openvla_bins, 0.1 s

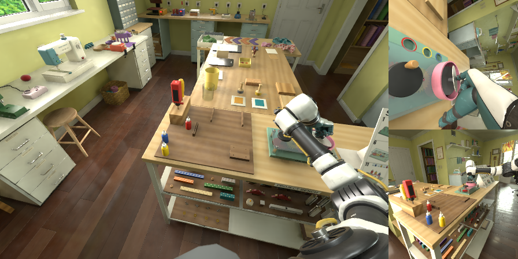R 498 54 690, 30 90 31, 79 -42 45, 72, tips 15 -13 123, 15 105 124, 7 43 74, -10 40 66, -22 39 59. Base. Head -23 42. Camera 617, 0 -73 -69

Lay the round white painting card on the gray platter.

127 127 128 128 128 128 189 128 128 128 128 128 128 128 128 128 128 128 128 128 128 128 128 128 128 128 128
